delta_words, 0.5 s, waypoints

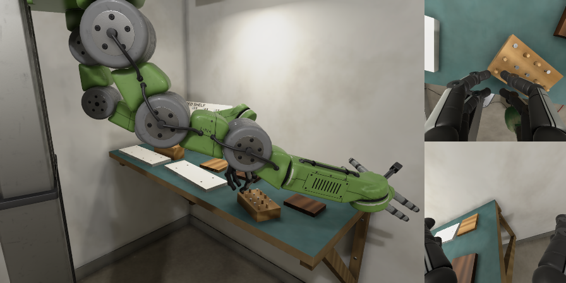R 498 360 746, 58 32 75, 60 45 -66, 126, tips 18 -101 127, 18 102 129, -18 102 129, -18 -102 129. L 104 430 900, 0 100 0, 81 0 -59, 16, tips 18 16 147, 18 -16 146, -18 -15 147, -18 16 146. Base. Camera 503, 0 28 96, 100 0 0

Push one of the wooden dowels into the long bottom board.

R right 0t500500500i500500500m500500500r500500500 L right 1 down 20 near 2 tipaway 0 open 1t500500500i500500500m500500501r500500501 B500500500
